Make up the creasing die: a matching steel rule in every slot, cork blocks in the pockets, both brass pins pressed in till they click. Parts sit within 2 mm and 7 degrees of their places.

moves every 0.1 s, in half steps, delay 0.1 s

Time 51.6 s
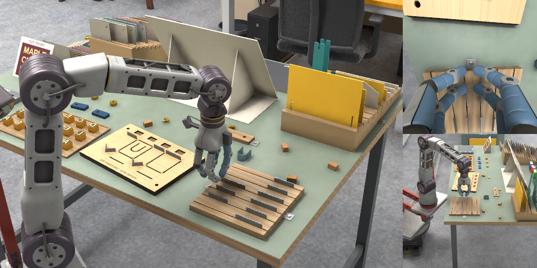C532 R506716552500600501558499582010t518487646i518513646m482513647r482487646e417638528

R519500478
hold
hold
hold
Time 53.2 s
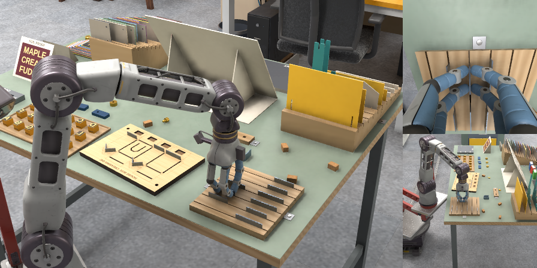C532 R512722545500600499556500583001t518492646i518509646m482508647r482492647e421639527

Rt500502499i500496498m500494497r500505498
Rt500505497i500491495m500489494r500510495
Rt500508495i500487493m500485493r500515493
R500498500i500488494
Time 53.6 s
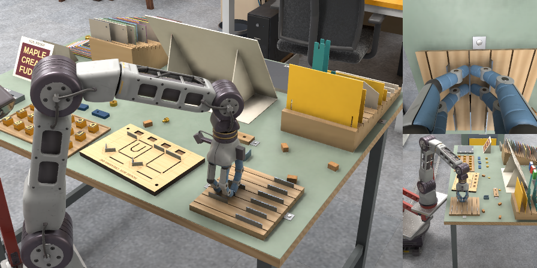C532 R512722545500600499556500583000t518493647i518507646m482507647r482492647e421639527

R500490500r500513494
R500480500m500487494
R500470500
R500468500
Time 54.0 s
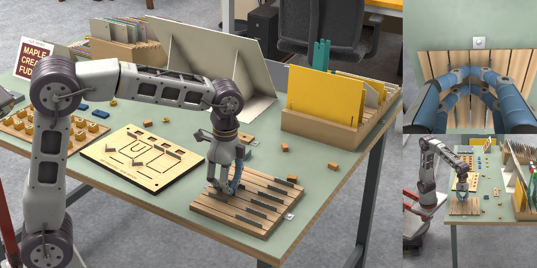C532 R512720545500600499556500583000t518493646i518507646m482506646r482493646e421639527

R500480500
R500492500
hold
R500500500
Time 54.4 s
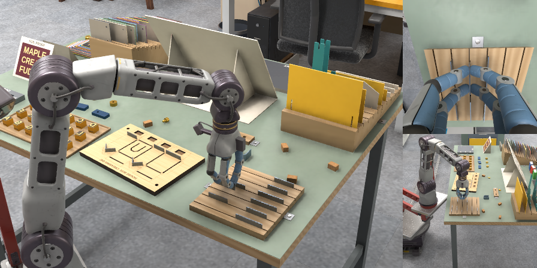C532 R512715545501600499556500583000t518493646i518507646m482506646r482493646e420638527

R499500502
R488494514
R472488530500502500500
R447490560
R424496586500504500500
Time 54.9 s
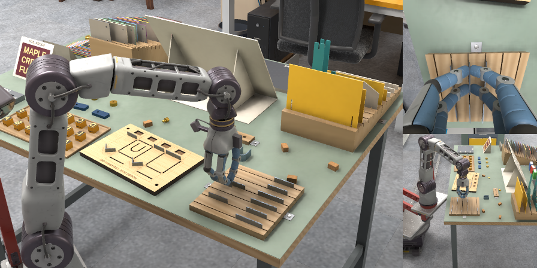C532 R509714549501600499556500583000t518493646i518507646m482506646r482493646e418638527

R411500600503506499500
R407500604503506499500
R406500606502506501500
R406500606502506501500
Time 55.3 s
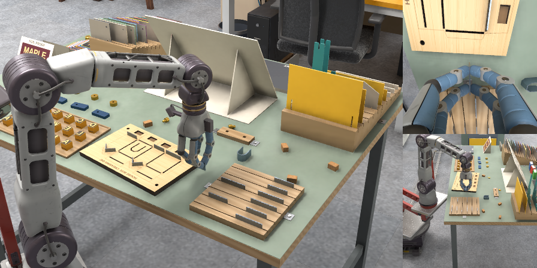C532 R491714568501600500559499581000t518493646i518507646m482506646r482493646e407637527

R406500606502506501500
R406498606502504501500
R407500604502504501500
R415502597504506502500
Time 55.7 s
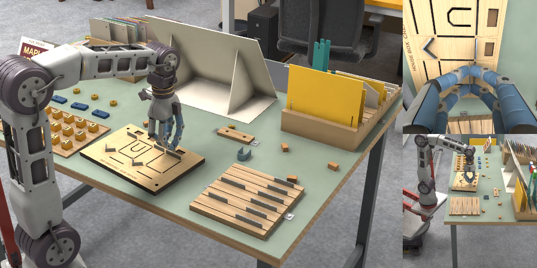C532 R471714591501600500562499578000t518493646i518507646m482506646r482493646e403637526

R437512573
R461520547
R481516522
hold
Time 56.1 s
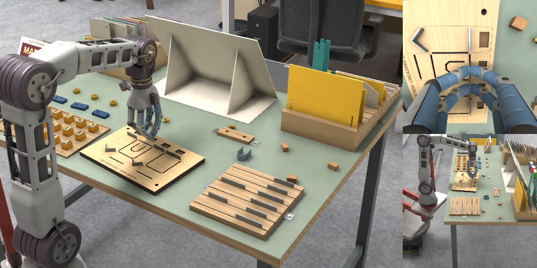C532 R456716606501600501564499577000t518493646i518507646m482506646r482493646e404637529

R499500502
hold
R500500500
R500500500500502500500
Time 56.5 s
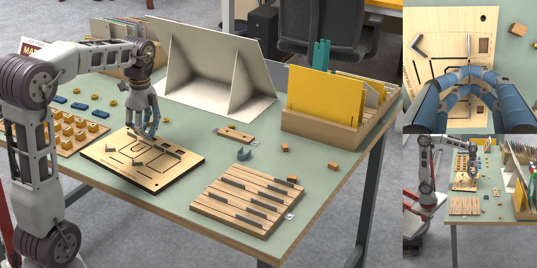C532 R456716607500600501564499577000t518493646i518507646m482506646r482493646e404637529

R500500500
hold
hold
R500506500
R500510500
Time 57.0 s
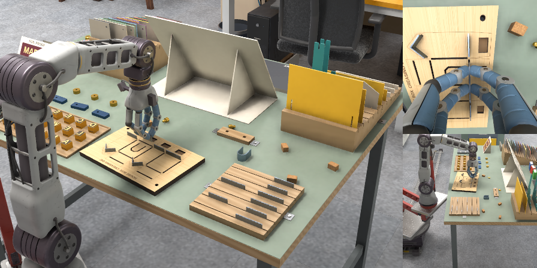C532 R456717607500600501565499576000t518493646i518507646m482506646r482493646e404637529

R500512500497498501500
R501510498
R500512500500500500500
R500512500
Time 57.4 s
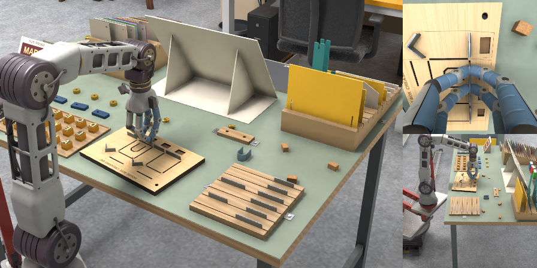C532 R456719607500600500564500577000t518493646i518507646m482506646r482493646e405637530

R500512500
R500510500
R500510500
R500508500
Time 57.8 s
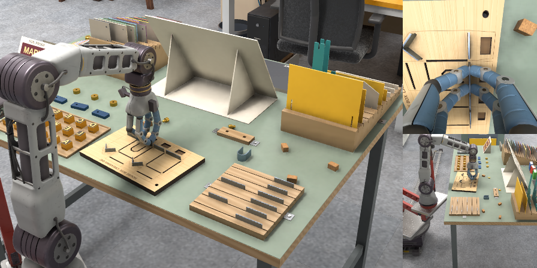C532 R456722607500600501565499576000t518493646i518507646m482506646r482493646e405637530

hold
hold
R500500500t500506497i500490495m500489495r500512494
R500502500t500503499i500496498m500495498r500505498
Rt500499500i500501500m500501500r500499500
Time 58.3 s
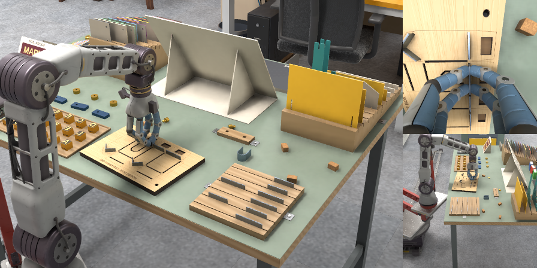C532 R456722607500600501565499576000t518493646i518507646m482506646r482493646e405637531

R500500500
R500496500t500499500i500501500m500501500r500499500
R500490500t500499500m500501500
R500480500t500498500i500502500m500502500r500498500
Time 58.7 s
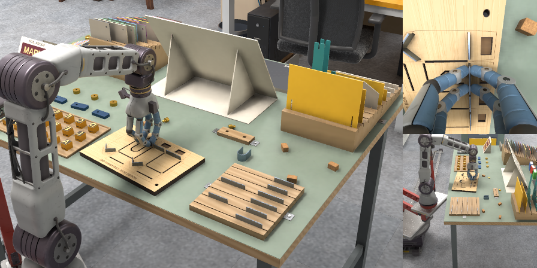C532 R456722607500600501565499576001t518491646i518508646m482508647r482491647e405637531

R502474496t500497500i500503500m500503500r500497500
R510476485
R525482466500498500500i500503500m500504500
R548490433500496500500t500499500r500498500
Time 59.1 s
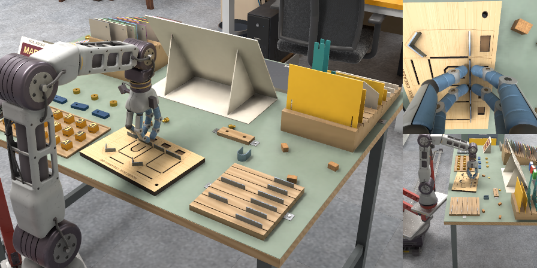C532 R456718606500600501565499576006t518489646i518511646m482510647r482489647e404637529

R569496403500496500500m500502500
R582500387497496501500t500499500
R585500382497494501500
R585500382498494499500
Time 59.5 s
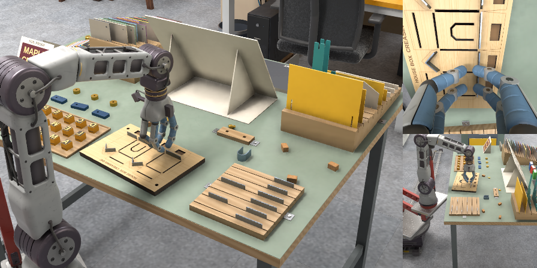C532 R470716588500600501562500578009t518488646i518512646m482513647r482487647e402637525

R586500380498494499500
R587502381498496499500
R587502381498496499500
R584500384498494499500
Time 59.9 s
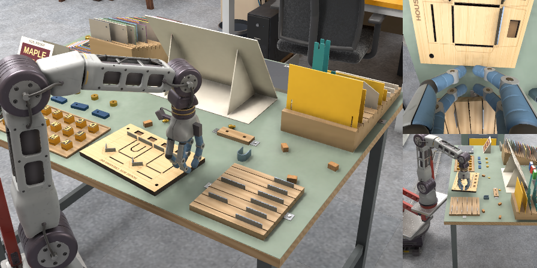C532 R489716563500600501559500581009t518487646i518512646m482513647r482487647e404637525

R577500392498494499500
R558502418
R538502448498498499500
R520500477
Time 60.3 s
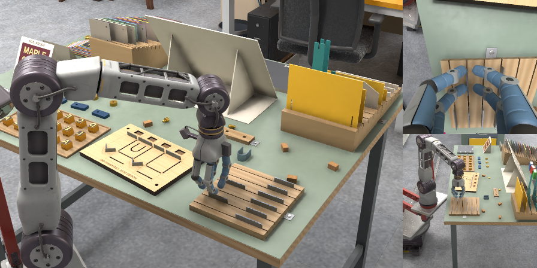C532 R504716541500600501557499582009t518487646i518512646m482513647r482487647e413637525

hold
hold
hold
R499508502
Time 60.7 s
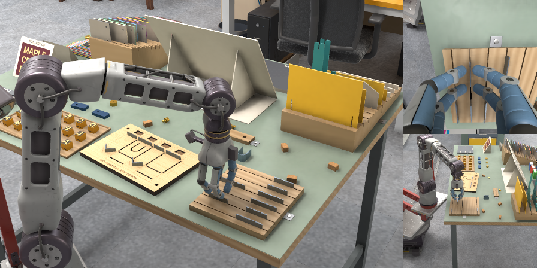C532 R507716538500600500556500583009t518487646i518512646m482513647r482487647e415638525

R501516503
R501522503
R500522500
R500516500
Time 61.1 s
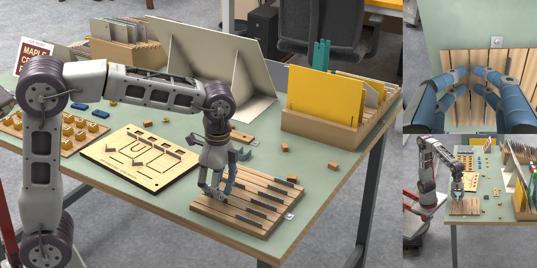C532 R507719538500600500556500583009t518487646i518512646m482513647r482487647e415638525

R500510500t500501500i500499500m500498500r500502500
R500506500t500504500i500496500m500495500r500505500
Rr500505500
Rt500504501i500496501m500494500r500505500
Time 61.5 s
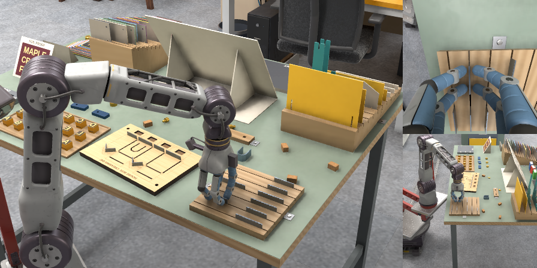C532 R507722538500600500556500583008t518488646i518512646m482511647r482488647e416638525

Rt500504501i500496501m500494500r500505500
Rt500504500i500495500r500505500
Rt500502499i500496498m500496498r500504498
Rt500505497i500492495m500491495r500509495
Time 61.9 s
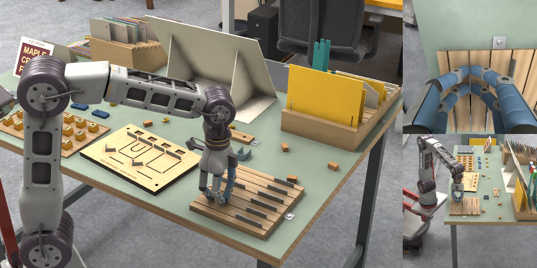C532 R507722538500600500556500583000t518492647i518508648m482507648r482492648e416638525

Rt500508495i500487493m500486492r500514492
Rt500509495i500488494
R500498500t500508496r500513494
R500490500
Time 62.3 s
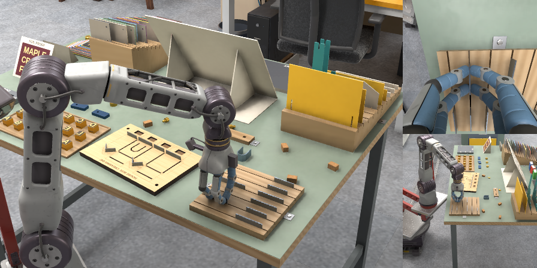C532 R507722538500600500556500583000t518493646i518507646m482506646r482493646e416638525

R500480500
R500470500
R500468500
R500480500
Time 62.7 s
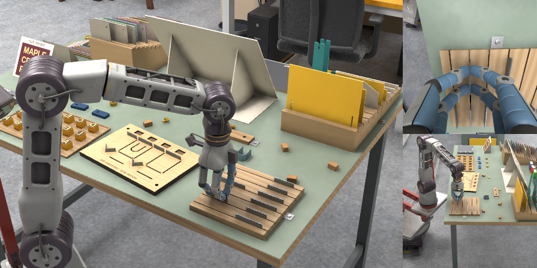C532 R507718538500600500556500583000t518493646i518507646m482506646r482493646e415638525

R500492500
hold
hold
R490496510
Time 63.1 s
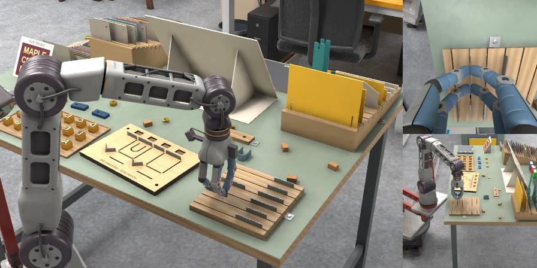C532 R507715538500600500556500583000t518493646i518507646m482506646r482493646e415638525

R474490522500502500500
R449490543500504500500
R428496561500506500500
R416500570500508500500
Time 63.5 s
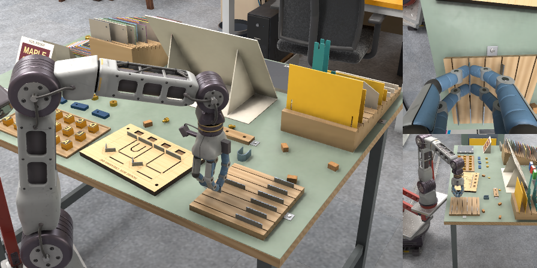C532 R503714541500600500557500582000t518493646i518507646m482506646r482493646e410637525

R412500573500508500500
R410498574502506501500
R411498575501506503500
R415500572501506503500
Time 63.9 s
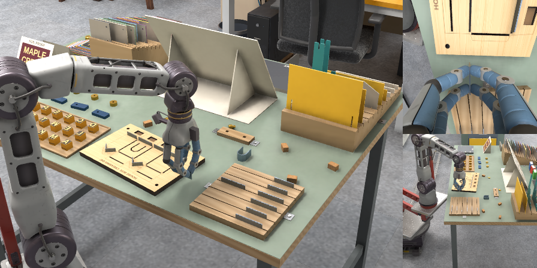C532 R482714558501600500561500579000t518493646i518507646m482506646r482493646e396637522

R420502568502506501500
R438512551502504501500
R462524532501504503500
R485518515
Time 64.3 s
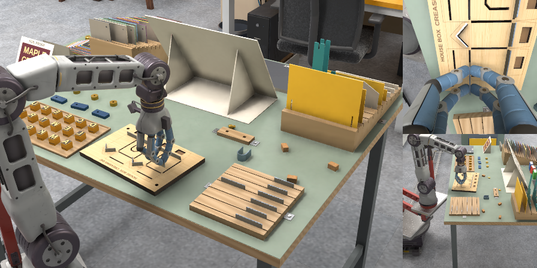C532 R466715572500600500564500576000t518493646i518507646m482506646r482493646e391637516

R495506504
hold
hold
hold
R502502501
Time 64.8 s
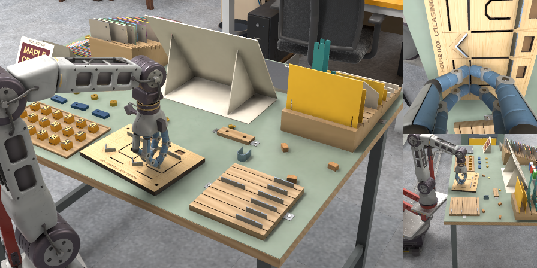C532 R464717574499600500565501576000t518493646i518507646m482506646r482493646e391637516

R502508501501498498500
R500512500
R500512500
R500512500
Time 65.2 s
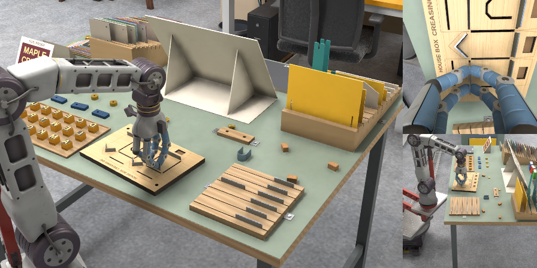C532 R464719574500600501565500576000t518493646i518507646m482506646r482493646e391637516

R500510500
R500510500
R500512500
R500510500
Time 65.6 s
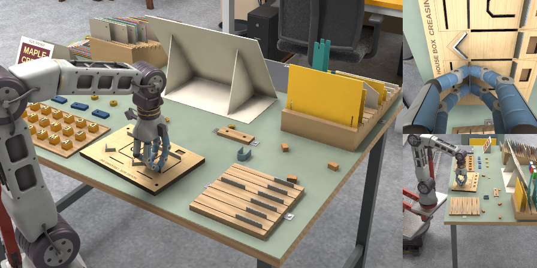C532 R464721574500600501565500576000t518493646i518507646m482506646r482493646e392637517

R500506500
hold
hold
Rt500507497i500489495
Rt500503499i500495498m500494498r500506498
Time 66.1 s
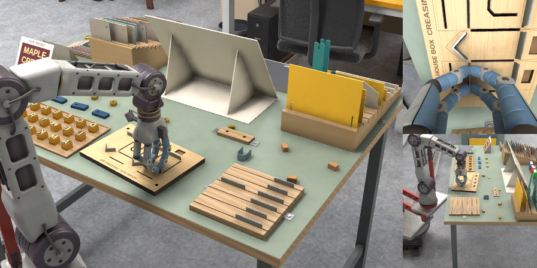C532 R464722574500600501565500576000t518493646i518507646m482506646r482493646e392637517

R500502500t500499500i500500501m500500501r500500501
Ri500501500m500501500r500499500
R500500500
R500496500t500500499i500501499m500501499r500499499
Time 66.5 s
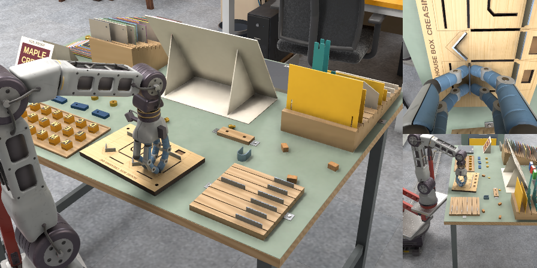C532 R464722574500600501565500576000t518492646i518508647m482508647r482492647e392637517

R500490500t500499499i500502499m500502499r500499499
R500480500t500496500i500504500m500504500r500496500
R503474499
R515476490m500503500r500497500
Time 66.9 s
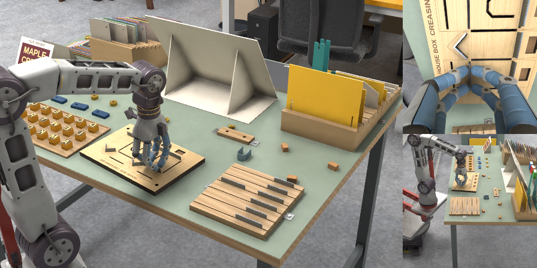C532 R464720574500600501565500576005t518489646i518511646m482510646r482489646e392637517

R532482474500498500500m500502500
R564490450500496500500
R589498428500494500500i500501500
R604502418500494500500t500499500
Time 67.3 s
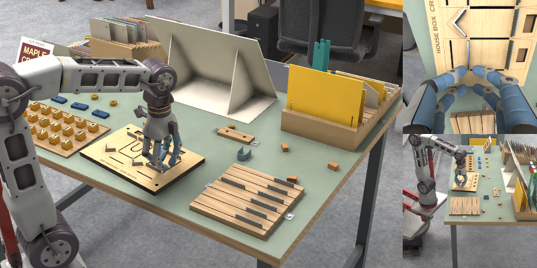C532 R474716566500600501563499578009t518488646i518512646m482513646r482488646e393637519

R609500413
R612500411498496499500
R612502411498494499500
R612502411498494499500
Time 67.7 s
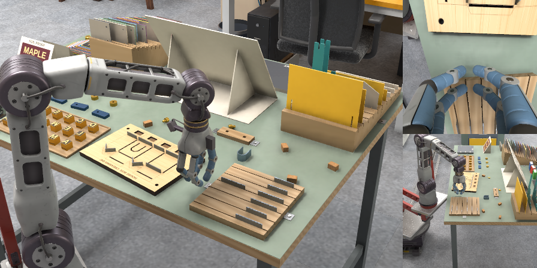C532 R497716548499600501560499580010t518487646i518513646m482513646r482488646e405637525

R611502413499494497500
R609502413499494497500
R601502419498494499500
R576502439
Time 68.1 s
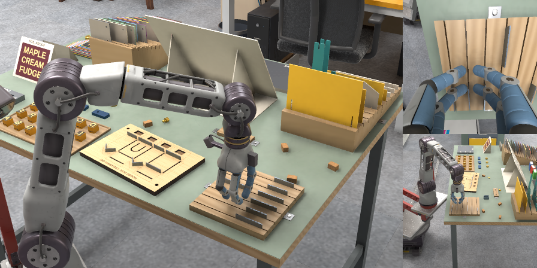C532 R520716529500600502557499582010t518487646i518513646m482513646r482487646e425639525

R547500464
R522498485
hold
hold
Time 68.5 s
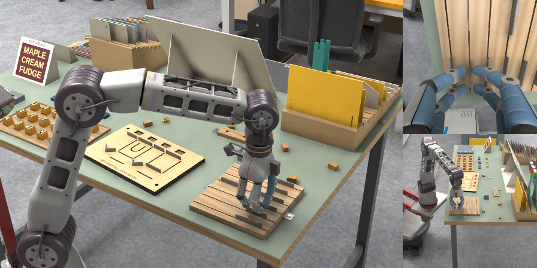C532 R529716522500600501556500583010t518487646i518513646m482513646r482487646e436643523

hold
R500508500498500499500
R500516500
R500520500498500499500
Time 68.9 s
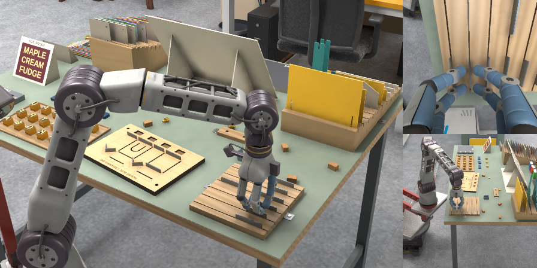C532 R529717522500600500556500583010t518487646i518513646m482513646r482487646e436643523

R500520500
R500518500
R500512500t500501500i500499500m500499500r500501500
R500506500t500504500i500496500m500495500r500504500
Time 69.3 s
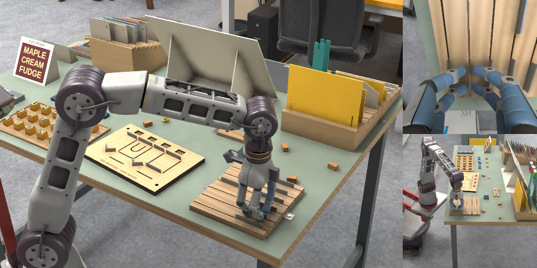C532 R530721522500600500556500583010t518487646i518513646m482513646r482488646e436643523

hold
R500500500t500504500i500496500m500495500r500504500
Rt500504500i500495500m500495500r500504500
Rt500504500m500496500r500504500
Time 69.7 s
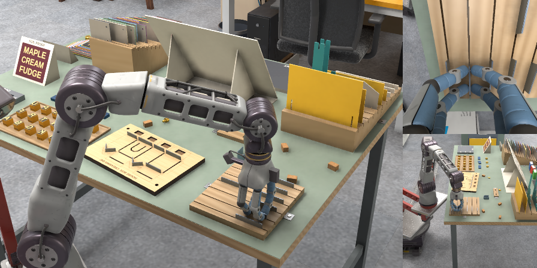C532 R530722522500600500556500583002t518491646i518509646m482508647r482491646e436643523

Rt500504500i500495500m500499500r500499500
Rt500502499i500496498m500495498r500505498
Rt500505497i500491495m500490495r500510495
Rt500508495i500487493m500486493r500514493
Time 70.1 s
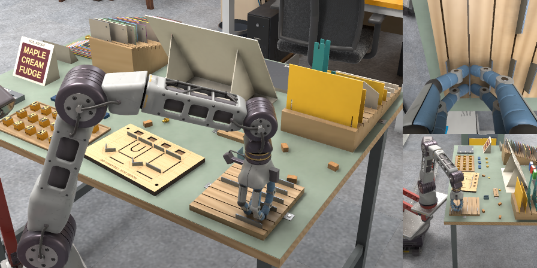C532 R529722522500600500556500583000t518492647i518507647m482507647r482492647e436643523

R500498500i500488494r500513494
R500490500
R500480500
R500472500
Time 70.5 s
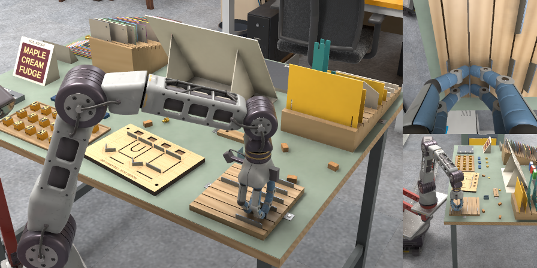C532 R529720522500600500556500583000t518493646i518506646m482506646r482493646e436643523

R500468500
R500478500
hold
hold
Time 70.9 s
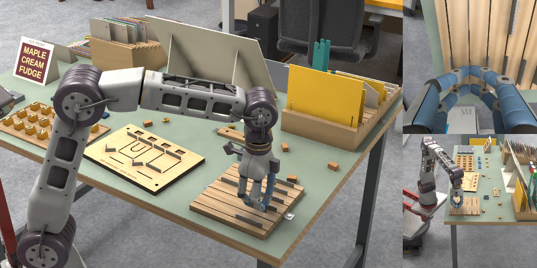C532 R529715522501600500556500583000t518493646i518506646m482506646r482493646e435643523

hold
R487494511
R468488526
R438488551500502500500
R413496571501504498500
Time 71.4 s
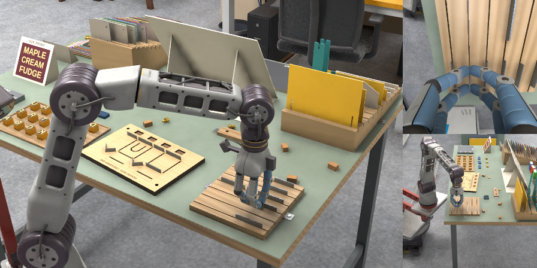C532 R526714525500600500556500583000t518493646i518506646m482506646r482493646e432642524

R398498583501504498500
R394498586500504500500
R393500588502504501500
R393500588502504501500
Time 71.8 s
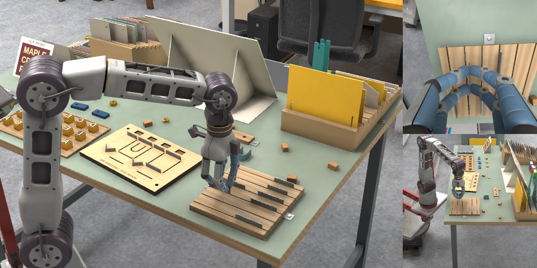C532 R506714541502600499558500581000t518493646i518506646m482506646r482493646e413637525

R393498588502504501500
R393498588502504501500
R393500588502504501500
R393500588502504501500
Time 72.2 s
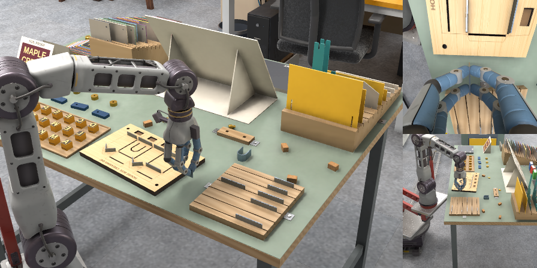C532 R483713560502600500561499579000t518493646i518506646m482506646r482493646e397637522

R392498589504504502500
R395498588504504502500
R396500587
R403502582502504501500
